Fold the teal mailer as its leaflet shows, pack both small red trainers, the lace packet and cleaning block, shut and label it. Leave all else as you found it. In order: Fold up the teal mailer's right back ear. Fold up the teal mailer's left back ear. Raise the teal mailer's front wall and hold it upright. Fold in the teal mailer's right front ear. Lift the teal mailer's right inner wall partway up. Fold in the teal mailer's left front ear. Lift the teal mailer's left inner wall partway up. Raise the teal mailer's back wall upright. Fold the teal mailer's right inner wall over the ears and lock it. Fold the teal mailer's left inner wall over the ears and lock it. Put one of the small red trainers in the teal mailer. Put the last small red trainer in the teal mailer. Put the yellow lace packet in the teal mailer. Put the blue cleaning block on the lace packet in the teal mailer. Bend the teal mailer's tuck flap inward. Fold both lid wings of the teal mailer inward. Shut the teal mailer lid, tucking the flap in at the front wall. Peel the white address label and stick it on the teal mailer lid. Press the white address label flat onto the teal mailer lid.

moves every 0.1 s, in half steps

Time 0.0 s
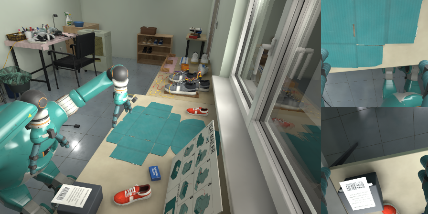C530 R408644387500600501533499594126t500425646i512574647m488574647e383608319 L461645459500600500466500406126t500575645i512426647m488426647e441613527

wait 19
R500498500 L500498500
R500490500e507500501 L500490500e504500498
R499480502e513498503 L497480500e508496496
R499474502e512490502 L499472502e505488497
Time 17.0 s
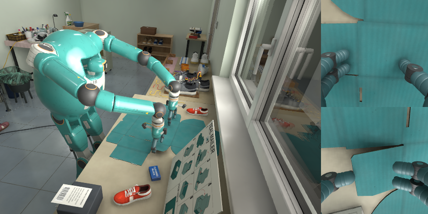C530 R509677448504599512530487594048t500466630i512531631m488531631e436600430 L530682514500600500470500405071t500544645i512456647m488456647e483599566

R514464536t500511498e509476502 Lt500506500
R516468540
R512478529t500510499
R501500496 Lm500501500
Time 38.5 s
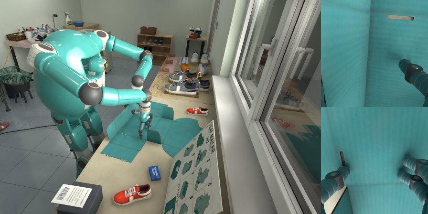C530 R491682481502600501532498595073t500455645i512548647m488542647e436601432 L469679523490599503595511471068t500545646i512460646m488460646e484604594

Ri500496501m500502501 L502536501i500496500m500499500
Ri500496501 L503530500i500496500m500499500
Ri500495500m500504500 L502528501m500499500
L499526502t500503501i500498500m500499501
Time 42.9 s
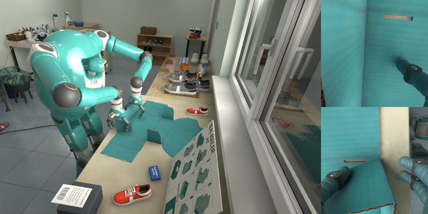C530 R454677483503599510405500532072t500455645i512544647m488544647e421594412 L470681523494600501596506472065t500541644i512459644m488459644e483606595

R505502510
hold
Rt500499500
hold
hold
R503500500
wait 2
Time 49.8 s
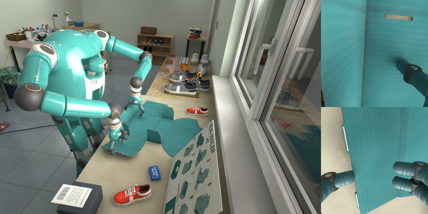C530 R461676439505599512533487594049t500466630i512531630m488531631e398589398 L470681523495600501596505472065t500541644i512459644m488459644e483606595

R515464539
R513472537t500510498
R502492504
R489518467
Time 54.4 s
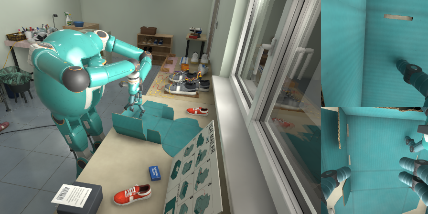C530 R476641488504599513519487597073t500454646i512544645m488544645e430579418 L470681523495600501596505472065t500541644i512459644m488458644e483606595

R485512493478470505500t500496503
R485512496480466504500t500500499i500500501
R484514500485464503500t500504497
R483514501492464501500
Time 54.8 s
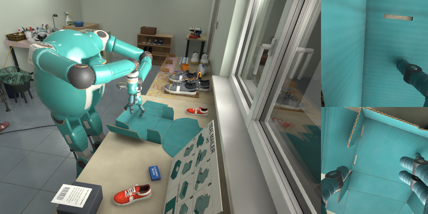C530 R472644487500600500494500600073t500454646i512544646m488544647e433578422 L470681523495600501596505472065t500541644i512459644m488458644e483606595

R482516503496462502500
R484518507499462502500
R485520511502462501500e503502503
R486520514502462501500
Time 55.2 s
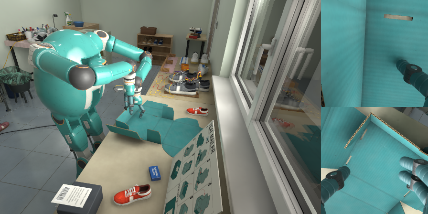C530 R468647489500600500466500594072t500455646i512544647m488544647e434579422 L470681523495600501596505472065t500541644i512459644m488458644e483606595

R487520515500462500500
R489520517500462500500
R487522515502462501500
R487524515502462501500
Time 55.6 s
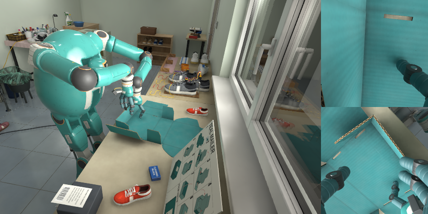C530 R464652493500600500441500581072t500455646i512544647m488544647e435581424 L470681523495600501596505472065t500541644i512459644m488458644e483606595

R488526514500462500500
R490526512500462500500
R492526509499462502500
R494528508500462500500
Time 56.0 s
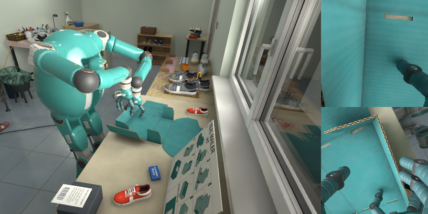C530 R462657495500600500420501560072t500455646i512544647m488544647e436584426 L470681523495600501596505472065t500541644i512459644m488458644e483606595

R495532506500462500500
R495540503500462500500
R502552501502466507500
R507566501509474518500
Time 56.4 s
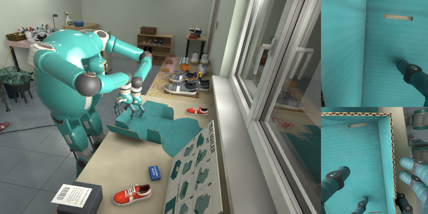C530 R461666496497600501407497538072t500455646i512544647m488544647e436588427 L470681523495600501596505472065t500541644i512459644m488458644e483606595

R510570498507484519500
R511564496504492511500
R510550498
R508538496
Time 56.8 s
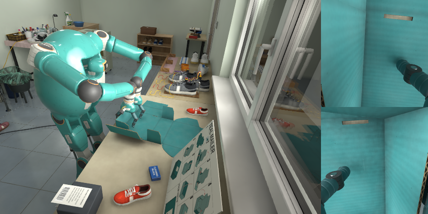C530 R462679496490599503406489532072t500455646i512544647m488544647e436596430 L470681523495600501596505472065t500541644i512459644m488458644e483606595

R507530498
R504528498
R503526497 Li500497503m500497503
Rm500499500 Lt500506502
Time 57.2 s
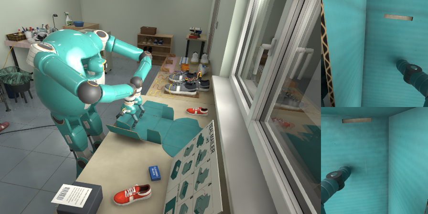C530 R463681496492600503406491532071t500457645i512544646m488545647e436598430 L470681523495600501596505472067t500541644i512457646m488457645e483606595

Lt500507502i500498502m500498502
R500522497t500497501 Lt500507502
Lt500508503
Ri500499500 L495520503t500509503
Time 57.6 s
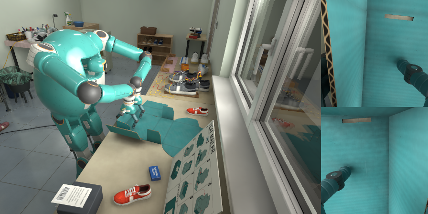C530 R463681496493600503406492533071t500457645i512544646m488545647e436598430 L469681523495600501596505472069t500541644i512456647m488455647e483606595

Rt500496501m500498500 L493504505t500509503
L498476506503504505500t500508502
L508440512498506493500t500506501
Rt500495502 L512410523496506486500t500499499
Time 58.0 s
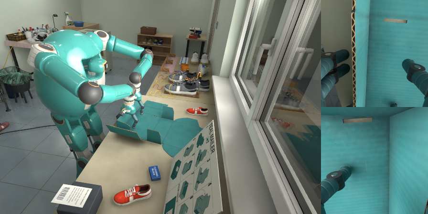C530 R463681496493600503406492532070t500458645i512544646m488544647e436598430 L470672525499600500595501469078t500551647i512456647m488455647e484602597

L512406539498504493500t500496499
Rt500493502 L505420559t500495499
Rt500493501 L495444580
Rt500492501 L482470592e478458591
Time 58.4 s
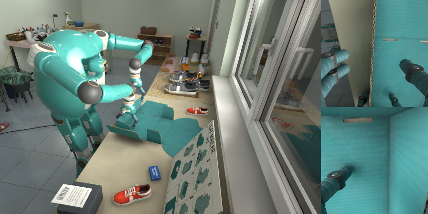C530 R463681496493600503406493533069t500458646i512544646m488544647e436598430 L469656539501600500595499468073t500546646i512456647m488455647e484590610

L468492596
Rt500491501 L458514593
L452536585
Rt500490501 L458558562
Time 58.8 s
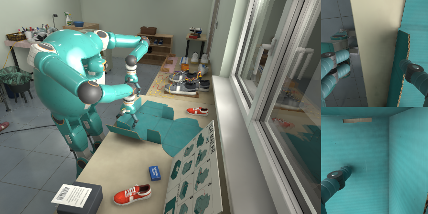C530 R463681496493600503406493533070t500457646i512544646m488544647e436598430 L460660558501600500595499468073t500546646i512456647m488455647e476587629

L472578534
Rt500490500 L501576511
Rt500490500i500499501 L534554500499500502500
Rt500490500m500500499 L556534493496500502500
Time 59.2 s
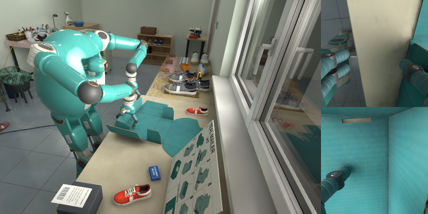C530 R463681496493600503406493533070t500456645i512544647m488543647e436598430 L462674561500600499595500468073t500545646i512456647m488455647e472594632

Rt500498500i500495500m500496500 L560524482495500503500e506498492
Rt500501500 L554518467495500503500e514502478
Rt500503500i500494497m500495498 L547516454493500502500e518512466
Re502506504 L538512440493500502500
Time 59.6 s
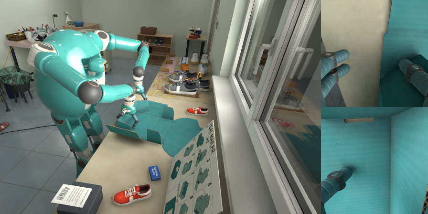C530 R463681496493600502406493533063t500459644i512539646m488540646e436598430 L472677554499600495595500468073t500545646i512456647m488455647e475595629

Ri500499497m500498497 L524510431495500503500t500500499
Rt500499501m500500498 L508504428493500502500
Rt500498501i500502499m500502499 L493504434493500502500
Rt500497501 L481504442494502500500
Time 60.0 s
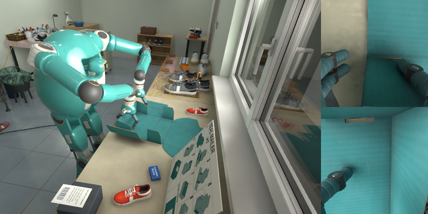C530 R464681496493600502406493532062t500460644i512539643m488539643e437597430 L473678538497599490595500468072t500544645i512456647m488455647e479600618

Rt500496501i500502500 L470504449
L464502456499500502500
Rm500501500 L460502464499500502500
L461504472t500500501
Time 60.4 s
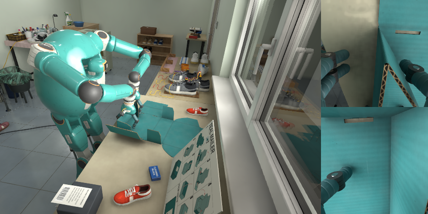C530 R463681496493600502406493532064t500459644i512540643m488540643e437598430 L465678530496599489595500468073t500545645i512456647m488455647e480605609

L463504482
L474504491
L487502497
L515500510500508500500e502484510
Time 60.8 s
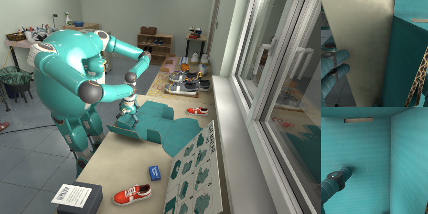C530 R463681496493600502406493532065t500459644i512540643m488541643e437598430 L460678528496599488594500467073t500546646i512456647m488455647e480608606

Ri500501500 L555494534500520500500t500499500
L573488556502530501500
L562486569502534501500
L547488569503536500500
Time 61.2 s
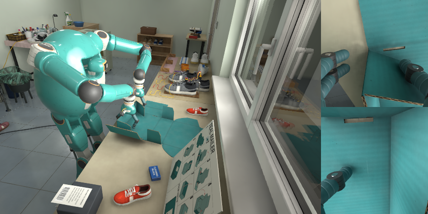C530 R463681496493600502406493532065t500459644i512541643m488541643e436597430 L473676540494599490585500447073t500545646i512456647m488455647e480599616

L540490561505536497500
L538494548510536495500t500494493i500508489m500509489
L539498538512534492500t500490488i500512484m500512484
L539502531511534491500t500489485i500511486m500511486
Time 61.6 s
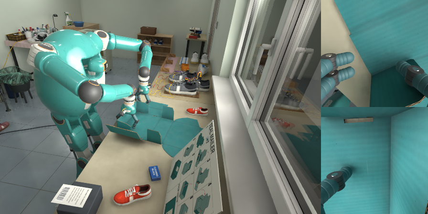C530 R463681496493600502406493532065t500459644i512541643m488541643e436597430 L482674550498600498568500427054t500537638i512467635m488467635e479593622

L536504528506534492500t500491494i500500501m500500501
L536504528503534497500t500490499i500505502m500505502
L536502528501536498500t500503502i500501498m500501498
L532502527502536501500t500504498i500502494e497480513
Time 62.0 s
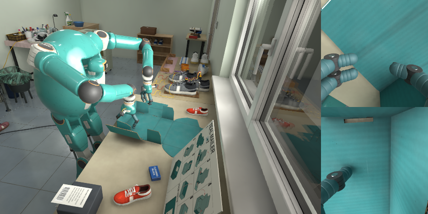C530 R463681496493600502406493532065t500459644i512541643m488541643e436597430 L489675556500600500547500412044t500531634i512470633m488470633e478590625

L531502529502536501500t500502497i500497500m500497500
L528502529502536501500t500491495i500505498m500505498
L526504528500536500500t500499498i500500499m500500499
L526506528499536502500t500496499i500506496m500506496
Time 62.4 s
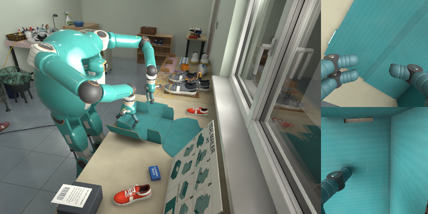C530 R463681496493600502406493532065t500459644i512541643m488541643e436597430 L495675562500600500522500402041t500529630i512471631m488471631e477586628

L526508528499536502500t500504500i500497499m500498499
L526510525496536499500
L526512525494536500500i500497501
L525512524490536502500t500502500
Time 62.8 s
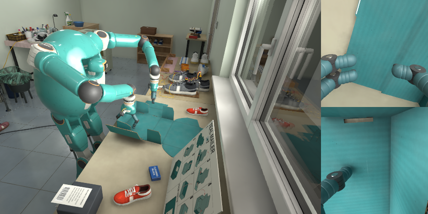C530 R463681496493600502406493532065t500459644i512541643m488541643e436597430 L500677568499600497496497400045t500531630i512469631m488470630e475586631

L524512521487536502500m500499500
L524514521487534502500
L524514521487534502500
L520520517490526502500
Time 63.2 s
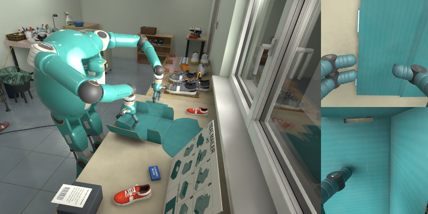C530 R463681496493600502406493532065t500459644i512541643m488541643e436597430 L505680572496599488471487405046t500532630i512469631m488469630e472586635

L511532509494514500500
L503538503
L501536498
L501524498
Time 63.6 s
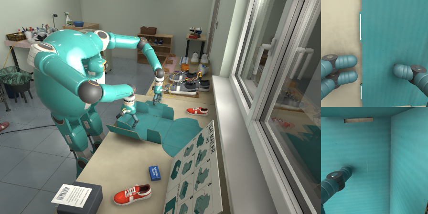C530 R463681496493600502406493532066t500458644i512541643m488541643e436597430 L506686573496599487468486406044t500532630i512471629m488471629e472590634

L500520497
Li500497503m500498503
L498516496m500497503
Li500496504m500496504
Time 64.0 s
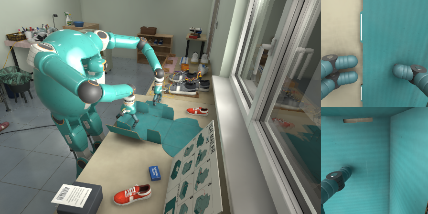C530 R463681496493600502406493532066t500458644i512541643m488541643e436598430 L506686573497599488468487406044t500532630i512471628m488471628e472590634

R497522497 L498514493i500496504
R497528497 L498510487i500495505m500496505
R497530497 L496510480m500496505
L495512475e509504487
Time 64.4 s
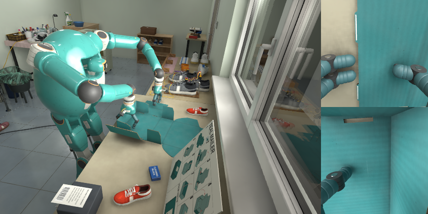C530 R463681496494600502406494533066t500459643i512541643m488541643e436598430 L506685571497599488468488406047t500532630i512468630m488468630e473590633

L493512478
L496508486497500503500
L495504490m500500503
L496498492i500501502m500502502
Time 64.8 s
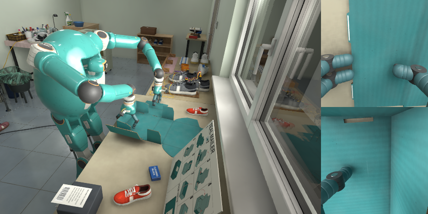C530 R463681496494600502406494533065t500459643i512541643m488541643e436598430 L505685569497599488468488406051t500532630i512465632m488465632e474589632

L496492492i500503501
L496482492i500504500m500504500
L498480493i500505499m500505499
L499488492i500506498m500507498
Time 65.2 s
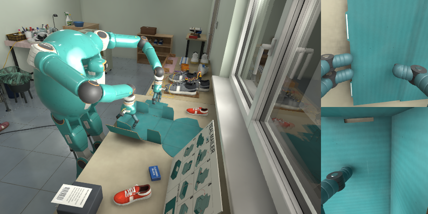C530 R463681496494600502406494533065t500459643i512541643m488541643e436598430 L505681569496599487468487406051t500532630i512464633m488464634e474587633

Li500507498
Li500508497m500508497
Li500508497m500509497
L498492490i500509496m500509496
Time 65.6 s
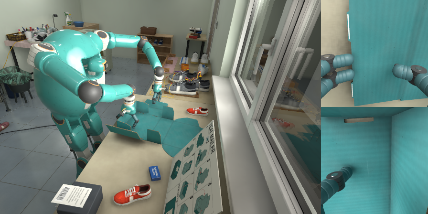C530 R463681496494600502406494533065t500459643i512541643m488541643e436598430 L505681569496599487468487406049t500532630i512466632m488466632e473587633

L496476483m500509496
L494464476i500509497m500509497
L492460469i500508497m500509497
L490462463i500508497
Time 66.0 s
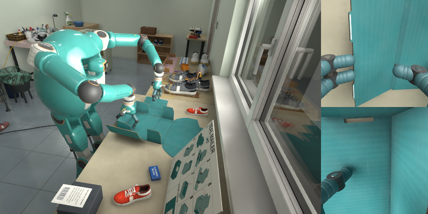C530 R463681496494600502406494533065t500459643i512541643m488541643e436598430 L504674568496599488468487406048t500532630i512467631m488467631e473584633

L487464457i500508497m500509497
L492480475i500508498m500509498
L507504514
L516540543i500505500m500506500
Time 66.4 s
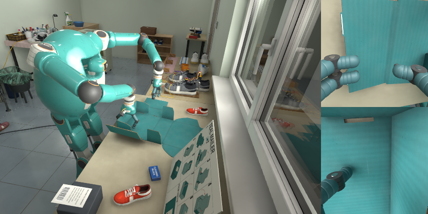C530 R463681496494600502406494533065t500459643i512541643m488541643e436598430 L504671567496599487468486406041t500532630i512474628m488475628e473582633

L520574551i500500501m500500501
L511580533i500495502m500495502
L502562504i500494502m500494502
L497530479m500495501
